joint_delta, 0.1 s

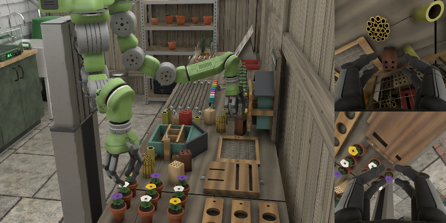R joints 61 -13 88 37 121 147 -165, 293 -573 208, 1 1 -100, -71 -71 -1, 20, tips 19 -18 147, 18 18 147, -18 18 146, -18 -18 147. L joints 10 12 38 56 144 121 15, 606 260 109, 16 -7 -98, 43 90 0, 58, tips 18 37 147, 18 -37 146, -18 -37 146, -18 37 146. Torso joints 815. Base. Camera 609 -1493 771, -18 92 -35, 98 18 -3

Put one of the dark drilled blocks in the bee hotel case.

R500500500500500500500501t500500500i500500500m500500500r500499500 L498501495500504493505499t500500500i500500500m500500500r500500500 B500500500
